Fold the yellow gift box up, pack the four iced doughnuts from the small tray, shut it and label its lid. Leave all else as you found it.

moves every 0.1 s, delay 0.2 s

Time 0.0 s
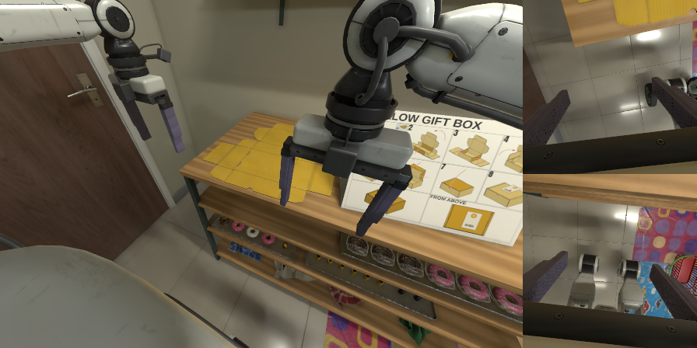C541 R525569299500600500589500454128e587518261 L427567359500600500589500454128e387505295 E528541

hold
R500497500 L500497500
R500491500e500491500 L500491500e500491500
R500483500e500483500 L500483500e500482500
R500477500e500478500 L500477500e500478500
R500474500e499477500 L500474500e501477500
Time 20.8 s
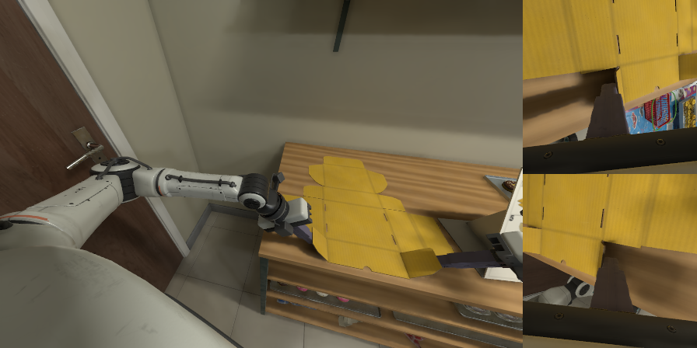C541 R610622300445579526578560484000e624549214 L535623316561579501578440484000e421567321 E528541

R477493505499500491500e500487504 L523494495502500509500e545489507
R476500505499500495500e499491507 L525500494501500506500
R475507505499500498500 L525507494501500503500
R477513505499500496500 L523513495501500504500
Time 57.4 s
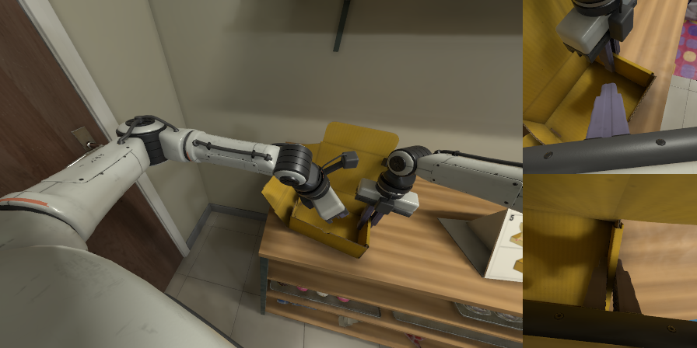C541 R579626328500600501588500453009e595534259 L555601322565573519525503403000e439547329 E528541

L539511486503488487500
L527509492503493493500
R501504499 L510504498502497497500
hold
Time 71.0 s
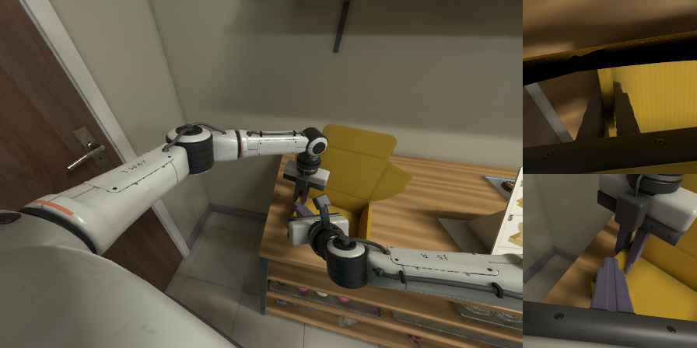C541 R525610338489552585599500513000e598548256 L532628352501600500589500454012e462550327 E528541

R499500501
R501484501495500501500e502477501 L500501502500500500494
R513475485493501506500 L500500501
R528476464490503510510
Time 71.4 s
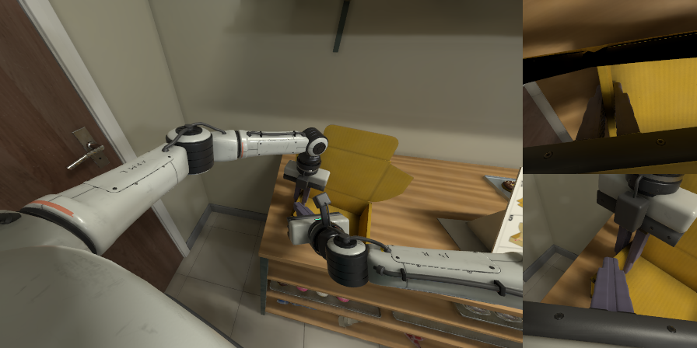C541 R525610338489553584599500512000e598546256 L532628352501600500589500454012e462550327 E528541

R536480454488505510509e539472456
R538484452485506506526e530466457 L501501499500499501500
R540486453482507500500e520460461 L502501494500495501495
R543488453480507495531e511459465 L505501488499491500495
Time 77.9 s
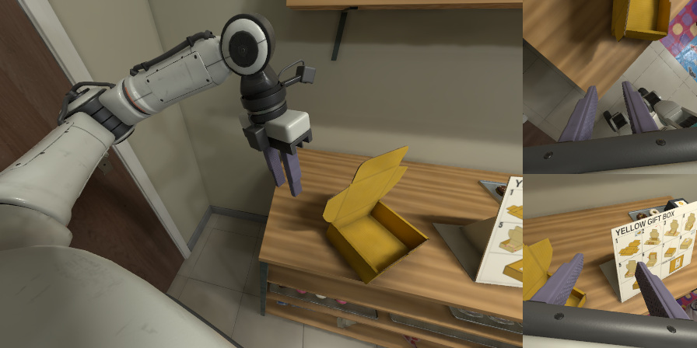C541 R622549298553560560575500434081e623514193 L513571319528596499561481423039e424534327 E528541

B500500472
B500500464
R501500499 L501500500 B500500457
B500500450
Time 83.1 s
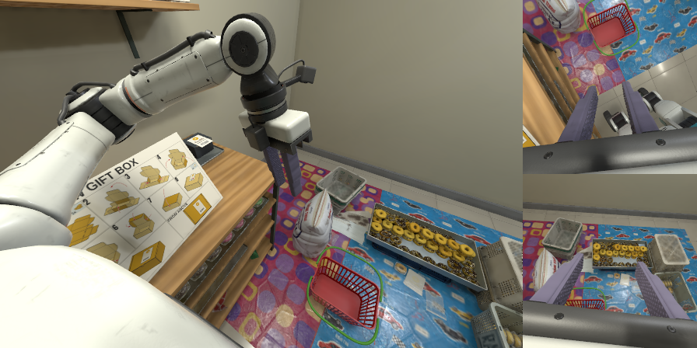C541 R622549298553560560575500434081e623514192 L513571319528596499561481423039e424534327 E528541

B537500501
B530500500
B523500500
B517500500
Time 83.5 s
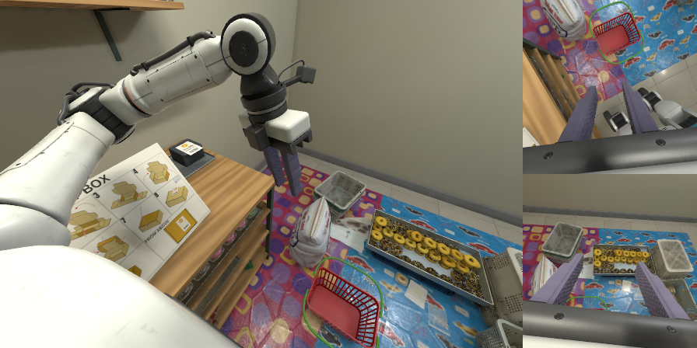C541 R622549298553560560575500434081e623514192 L513571319528596499561481423039e424534327 E528541

B510500500
hold
B500500503
B499500509
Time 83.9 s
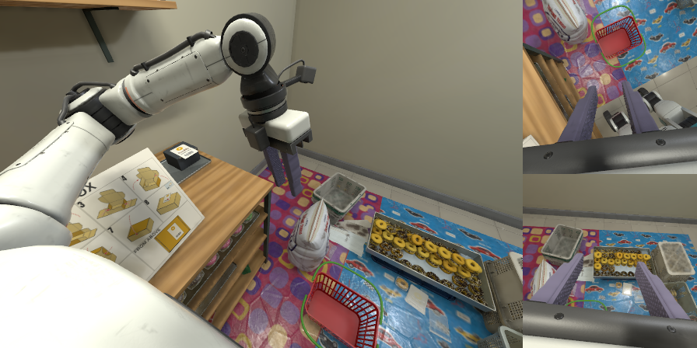C541 R622549298553560560575500434081e622514192 L513571319528596499561481423039e424534327 E528541

B500500514
B500500519
B500500524
R499500501 L499500500 B500500529
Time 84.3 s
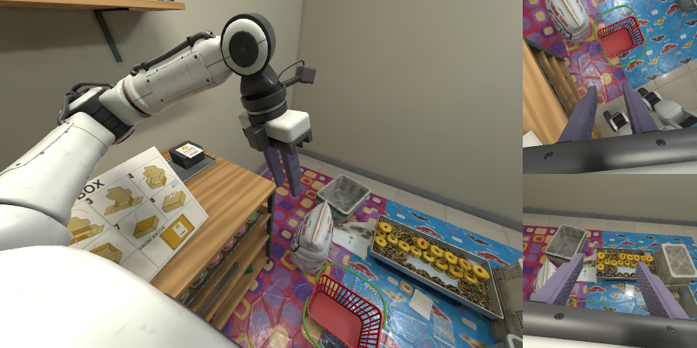C541 R622549298553560560575500434081e622514192 L513571319528596499561481423039e425534328 E528541

B501500534
B501500539
B500500544
B500500548
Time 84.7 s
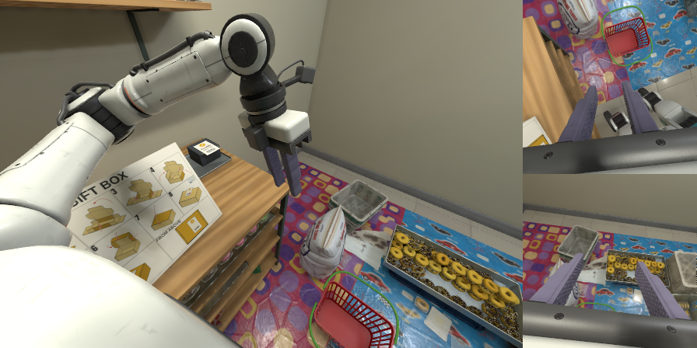C541 R622549298553560560575500434081e622514191 L513571319528596499561481423039e426534328 E528541

B500500552
B500500556
L499500500 B500500559
R499499500 B500500563
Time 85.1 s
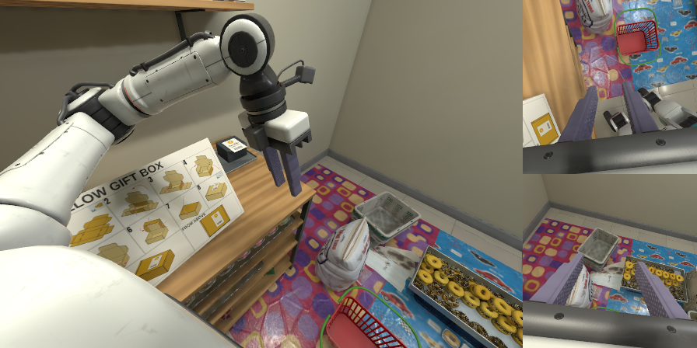C541 R622549298553560560575500434081e623514193 L513571319528596499561481423039e424534327 E528541

B500500567
B500500570
R500500501 B500500572
B500500575
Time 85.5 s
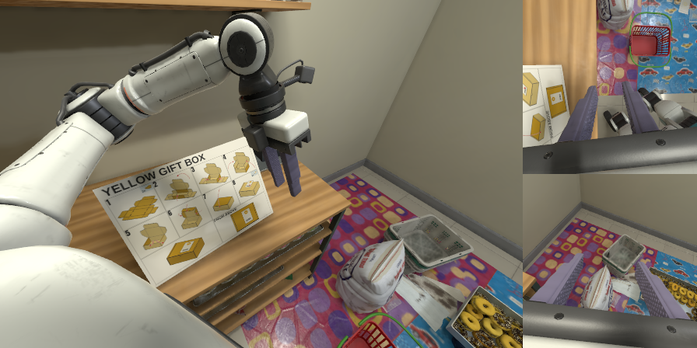C541 R621549298553560560575500434081e622514189 L512571319528596499561481423039e427534329 E528541

B500500577
B500500579
B500500581
B500500582
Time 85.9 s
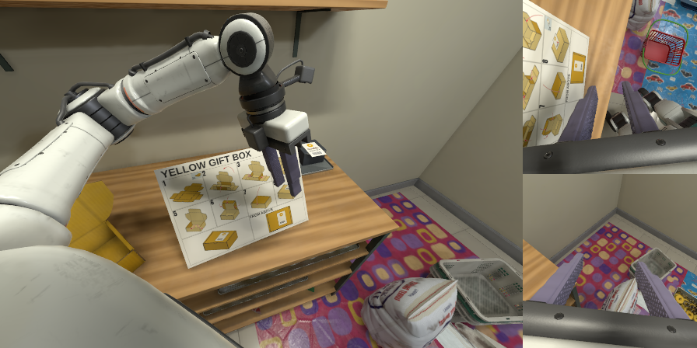C541 R621549299553560560575500434081e622514189 L512571319528596499561481423039e427534329 E528541

B500500583
B500500583
B500500583
B500500584
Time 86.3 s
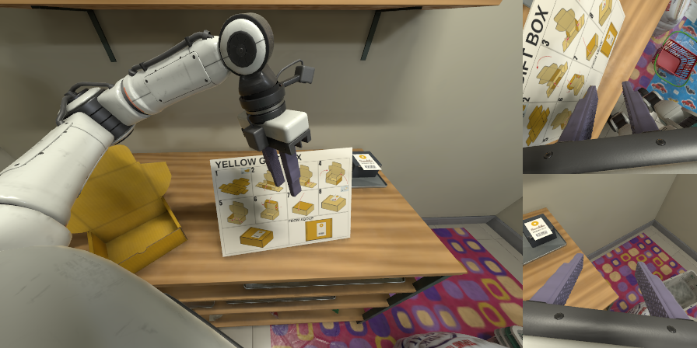C541 R621549299553560560575500434081e622514189 L512571319528596499561481423039e427534329 E528541

B500500584
R499500500 B500500583
B500500581
B500500580
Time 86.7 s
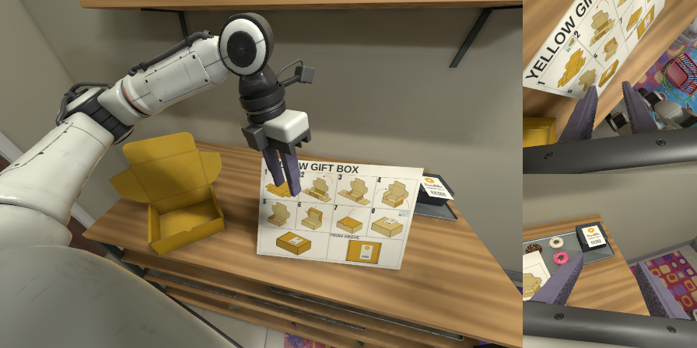C541 R621549299553560560575500434081e622514189 L512571319528596499561481423039e427534329 E528541

B500500579
B500500577
B500500574
B500500571
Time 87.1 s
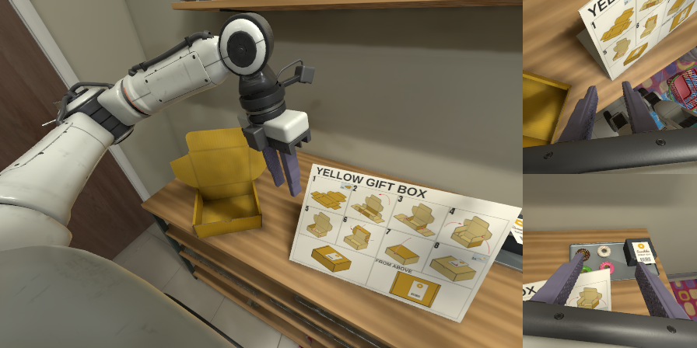C541 R621549299553560560575499434081e622514189 L512571319528596499561481423039e427534329 E528541

L500500500 B500500569
R500500499 B500500566
B500500562
B500500558
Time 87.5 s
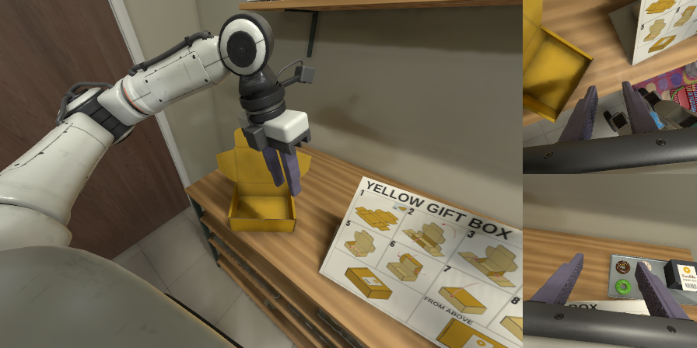C541 R621549299553560560575499434081e622514190 L512571319528596499561481423039e427534329 E528541

B500500555
B500500551
B500500547
R501500499 L501500500 B500500542
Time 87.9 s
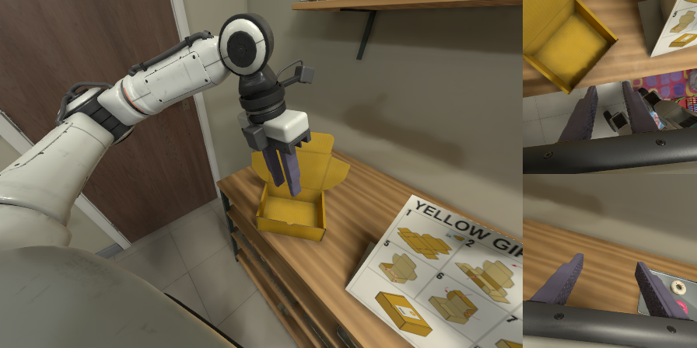C541 R621549299553560560575499434081e622514191 L512571319528596499561481423039e426534329 E528541

B500500537
B500500532
B500500528
B500500523
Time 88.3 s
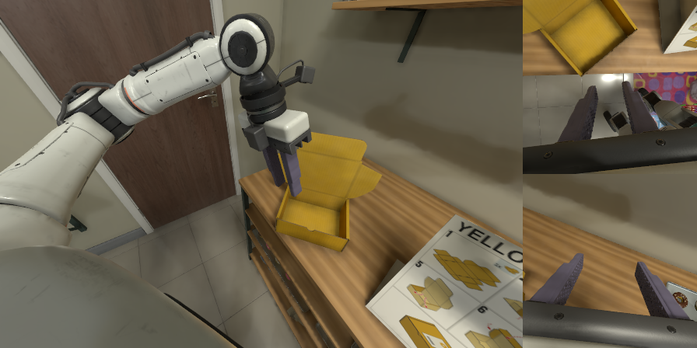C541 R622549298553560560575500434081e622514191 L513571319528596499561481423039e425534328 E528541

B500500518
R501500499 L501500500 B500500512
B500500507
hold
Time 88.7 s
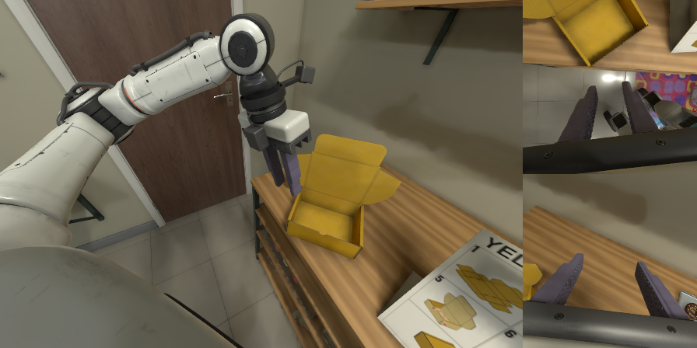C541 R622549298553560560575500434081e623514192 L513571319528596499561481423039e425534328 E528541

hold
hold
E489500
E465499
E432497
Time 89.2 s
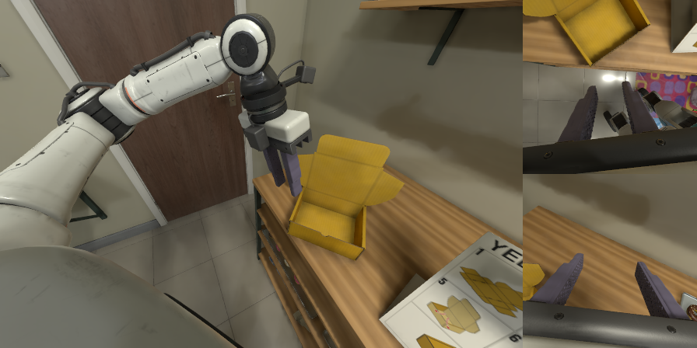C541 R622549298553560560575500434081e623515193 L513571319528596499561481423039e424534327 E528541

E401496
E378496
E367495
E369495
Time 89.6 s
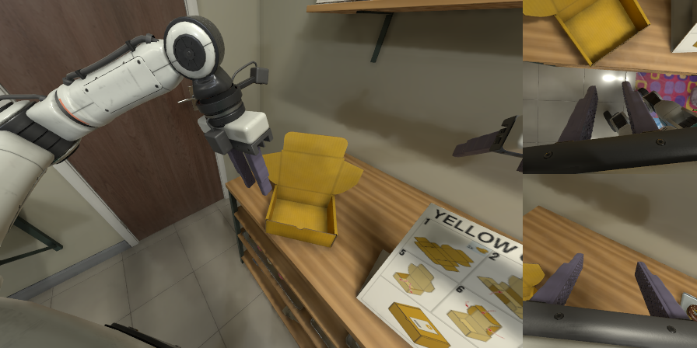C540 R607549319541560568586500448081e627515216 L496571320528596504574481435039e408534312 E517541

E386496
E415497
E450498
hold
